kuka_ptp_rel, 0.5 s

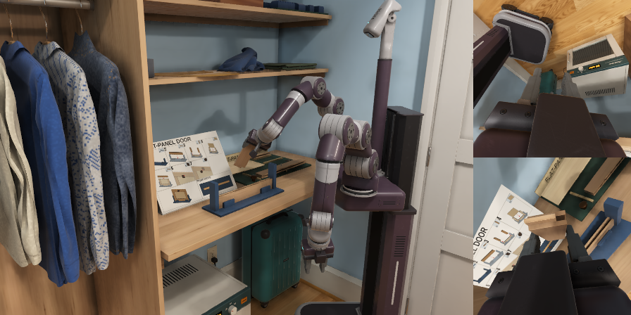R joints -41 18 25 86 125 -83 -17, 451 -89 1113, 34 -79 -51, -89 -10 -44, 49. L joints 54 39 24 109 23 26 19, 249 383 816, -3 -33 -94, 99 8 -6, 40. Torso joints 705. Base. Camera 494 1471 1514, 1 -96 -28, -100 -1 -1

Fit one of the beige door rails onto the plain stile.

R: PTP_REL {A1 -1.01, A2 5.88, A3 -4.31, A4 -5.84, A5 2.11, A6 3.99, A7 -22.01}
R: GRIP(39.1)
